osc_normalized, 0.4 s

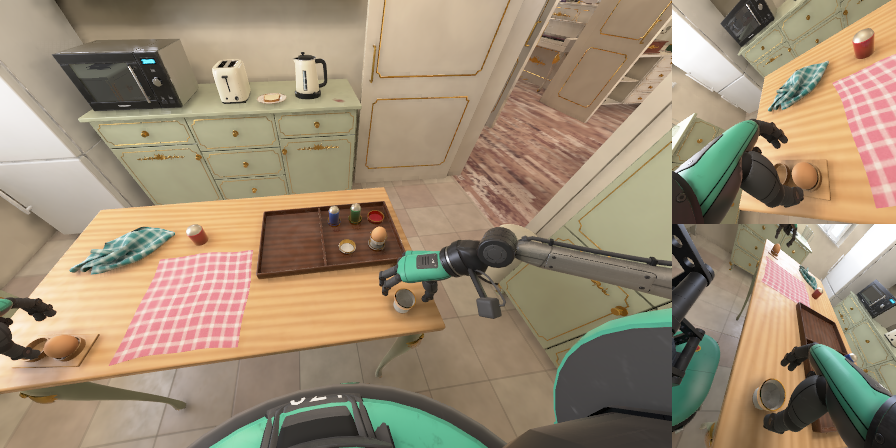R 299 -205 74, -1 0 -100, 39 92 0, 75, tips 15 2 125, 23 91 126, 6 92 125, -10 40 66, -22 39 59. L 312 555 90, 0 -1 -100, -93 -37 0, 69, tips 15 -5 125, 24 -89 125, 6 -89 125, -10 -41 66, -22 -39 60. Base. Head -8 46. Camera 90 -11 566, 67 -10 -74, -14 -99 0

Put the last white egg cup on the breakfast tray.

[-0.001, -0.006, -0.046, 0.000, 0.000, 0.000, -0.52, 0.000, 0.006, 0.000, 0.000, -0.008, 0.000, 0.000, -0.020, 0.000, 0.000, 0.000, 0.000, 0.000, 0.000, 0.000, 0.000, 0.000, 0.000, 0.000, 0.000, 0.000, -0.44, 0.000, 0.000, 0.000, 0.000, 0.000, 0.000, 0.000, 0.000, 0.000, 0.000, 0.000, 0.000, 0.000, 0.000, 0.000, 0.000, 0.000, 0.000, 0.000, 0.000]
